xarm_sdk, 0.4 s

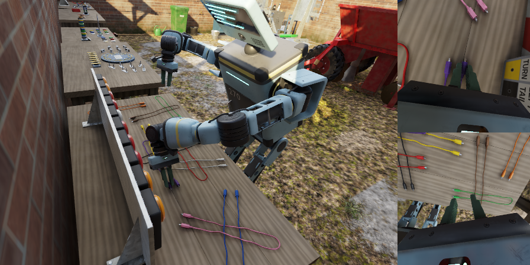R 378 -325 226, 8 2 -100, 42 -91 1, 32. L 565 185 25, -1 56 -83, 100 2 0, 12. Base. Camera 791 726 686, -44 -70 -57, -87 48 9
right.set_servo_cartesian([378.1, -324.6, 225.9, 179.3, -4.4, 24.7])
right.set_gripper_position(247)
left.set_servo_cartesian([564.8, 184.9, 24.5, 179.9, -33.8, 91.3])
left.set_gripper_position(91)
base.move(0.0, 0.0, 0.0)

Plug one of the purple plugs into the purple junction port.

right.set_servo_cartesian([377.6, -324.5, 226.2, 179.2, -4.5, 24.7])
left.set_servo_cartesian([520.3, 185.5, 97.6, 181.9, -28.9, 76.8])
left.set_gripper_position(1)
base.move(-0.1, 0.2, 0.0)
